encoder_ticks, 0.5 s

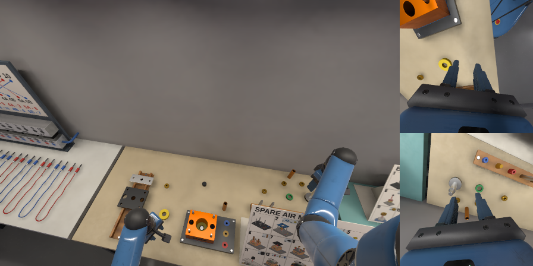R joints 45 25 73 0 -99 -58, 436 -571 976, -1 1 -100, -22 98 1, 42. L joints -12 -18 113 4 -90 57, 340 147 920, 9 -9 -99, -71 70 -12, 36. Torso joints 841. Base. Camera 109 -9 1765, 67 -7 -74, -11 -99 0
2559,2330,2882,2047,925,1392,42,1915,1847,3337,2091,1028,2700,36,841,0,0,2048

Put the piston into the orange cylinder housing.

2595,2398,2732,2045,1013,1356,42,1915,1847,3337,2091,1028,2700,36,841,0,0,2048
